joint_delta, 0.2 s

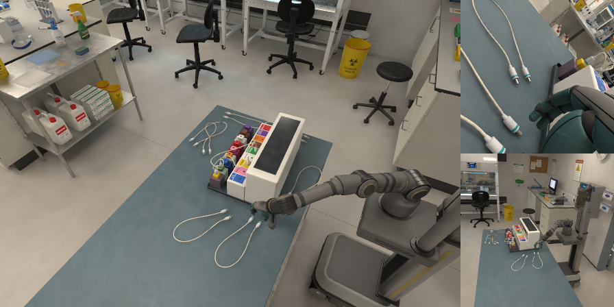R joints -38 67 20 31 126 -69 -114, 572 372 926, -2 -7 -100, 98 -18 0, 40, tips 13 13 104, 20 66 105, 5 66 105. Torso joints 527. Base. Camera 363 980 1977, 35 -60 -72, -87 -49 -1

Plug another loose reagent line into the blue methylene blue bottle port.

R496515500484498502499501t500500500i500501500m500500500 B500500500
